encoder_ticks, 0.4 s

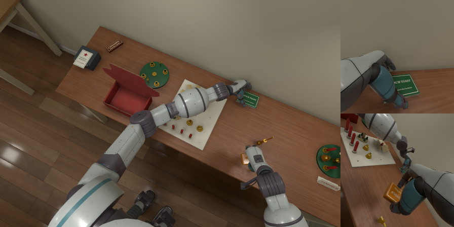R joints 69 60 -54 125 53 -65 11, 629 -192 977, 15 -14 -98, 71 71 1, 32, tips 22 21 153, 22 92 155, 9 56 78. L joints 69 16 -47 61 39 -37 61, 972 0 840, 18 -65 -74, -97 -26 0, 72, tips 22 5 153, 21 -121 155, 8 -54 93. Torso joints 494. Base. Camera 301 49 2057, 23 19 -96, 64 -77 0
2830,2726,1432,3474,2655,1308,2178,32,22,21,153,22,92,155,9,56,78,2837,2235,1510,2748,2497,1628,2737,72,22,5,153,21,-121,155,8,-54,93,494,0,0,2048

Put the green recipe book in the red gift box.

2830,2726,1432,3475,2655,1308,2178,17,23,38,150,24,75,152,9,56,78,2834,2216,1508,2714,2491,1652,2728,72,22,5,153,22,-121,155,8,-54,93,494,0,0,2048
